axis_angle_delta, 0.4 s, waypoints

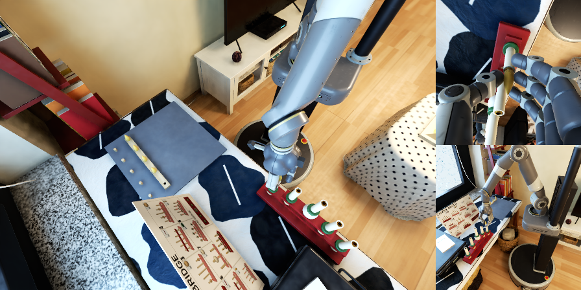R 493 115 183, 4 20 -98, -100 -1 -4, 14, tips 0 -19 176, 30 13 178, 0 18 179, -30 12 178. Base. Camera 792 99 831, -39 -30 -87, -55 83 -4

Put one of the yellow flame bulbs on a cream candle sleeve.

position: 0.0 0.0 0.1; rotation: -0.04 -0.21 0.98 48.0; gripper: 2.4; thumb: 0.0 -0.4 0.0; index: 0.0 0.6 0.0; middle: 0.0 0.4 0.0; ring: 0.0 0.6 0.0
base: 0.0 0.0 0.0
